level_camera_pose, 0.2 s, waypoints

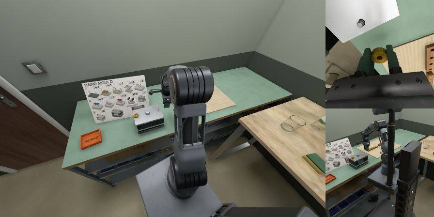R 25 538 527, 0 100 0, -8 0 100, 29. Base. Head -28 48. Camera 696, 0 74 67, 100 0 0
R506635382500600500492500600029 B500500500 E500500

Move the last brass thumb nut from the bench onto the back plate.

R498630378500600500417500555020 B500500501 E502500
